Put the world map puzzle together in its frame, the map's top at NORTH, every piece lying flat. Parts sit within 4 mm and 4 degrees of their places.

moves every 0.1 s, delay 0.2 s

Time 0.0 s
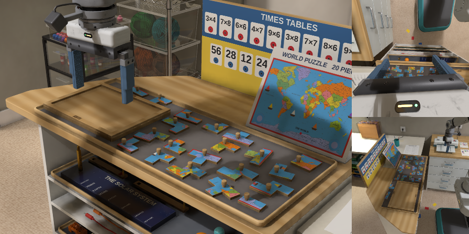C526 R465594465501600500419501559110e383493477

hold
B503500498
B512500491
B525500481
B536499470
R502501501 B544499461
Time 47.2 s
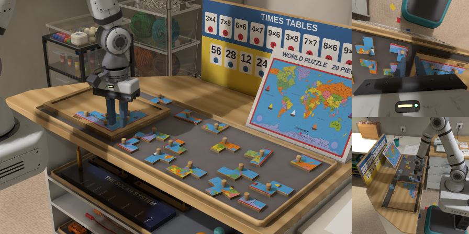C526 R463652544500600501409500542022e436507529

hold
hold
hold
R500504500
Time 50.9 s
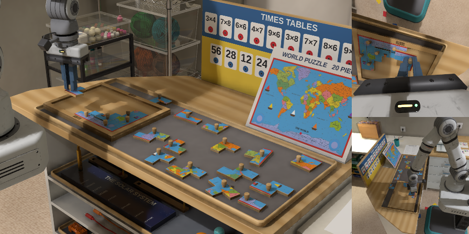C526 R421643591501600500408501539011e405503548

R477514525501499500500
R485512517
R492507508
R497503503500500501500
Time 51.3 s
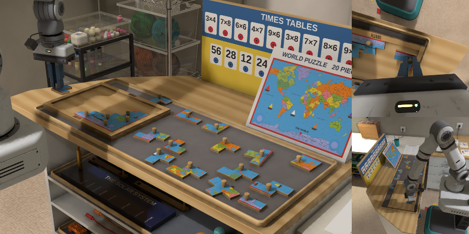C526 R411648601501600500408501538011e401508557

hold
hold
hold
R501499500501500499500
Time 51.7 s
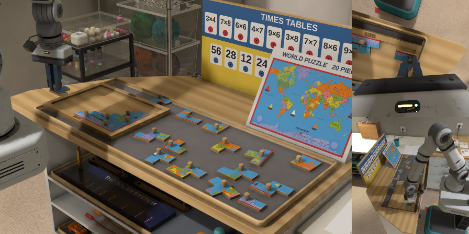C526 R410649602500600500408500538011e401508559

R501500500503499498500
R501503500505499497500
R500506500506498496500
R500507501506498496500
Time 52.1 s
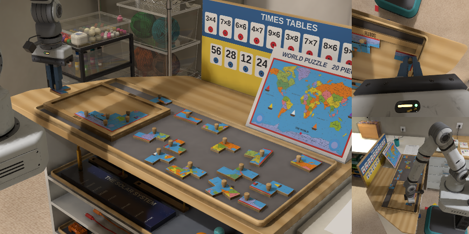C526 R410649602502600504407501537011e400508558

R500507500505499497500
R500505500
R500502500501500500500
hold
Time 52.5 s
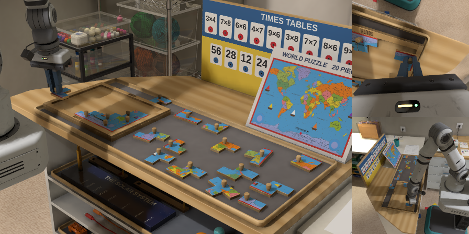C526 R410652602506599510407502536011e399508559

hold
hold
R500503500
R501507499
R501513499
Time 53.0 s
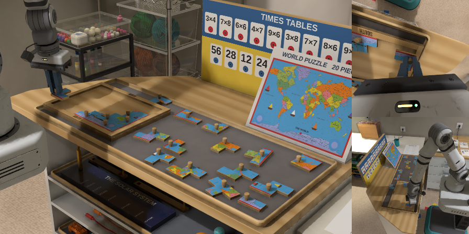C526 R410652602506599511407502536011e400509559

R500516500
R500515500
R499511500
R498506499
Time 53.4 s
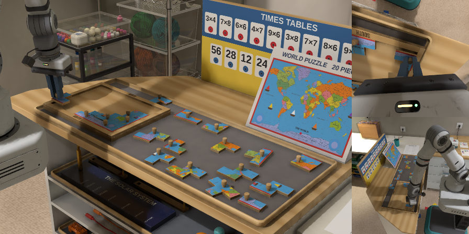C526 R410657602506599510407502536011e401512564

R497502500
hold
R498501500
hold
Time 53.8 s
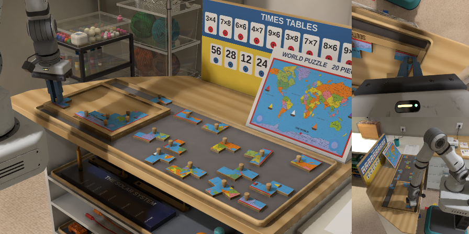C526 R410659602506599510407502536010e400513566

hold
R500500500
hold
hold
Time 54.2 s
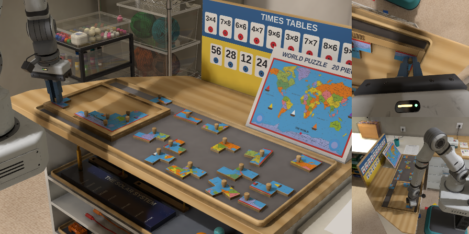C526 R410659602506599511407502536010e400513566

hold
R500500500500500500512
hold
hold
